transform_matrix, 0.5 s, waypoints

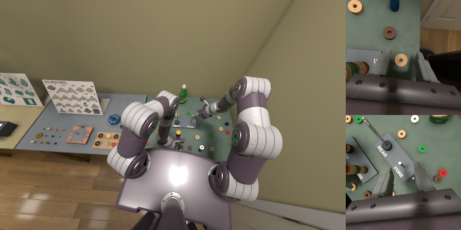R 482 -81 187, 21 50 -84, 92 -38 0, 44. L 231 -8 65, 1 -58 -82, -100 0 0, 50. Base. Camera 10 12 909, 51 10 -86, 18 -98 0
right matrix: 0.320 0.924 0.209 0.482 0.780 -0.382 0.496 -0.081 0.538 0.004 -0.843 0.187; gripper: 0.044
left matrix: 0.002 -1.000 0.006 0.231 -0.817 -0.005 -0.577 -0.008 0.577 -0.004 -0.817 0.065; gripper: 0.050
base: 0.000 0.000 0.000

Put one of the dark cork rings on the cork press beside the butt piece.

right matrix: 0.665 0.591 0.457 0.549 0.487 -0.807 0.335 -0.143 0.566 0.000 -0.824 0.113
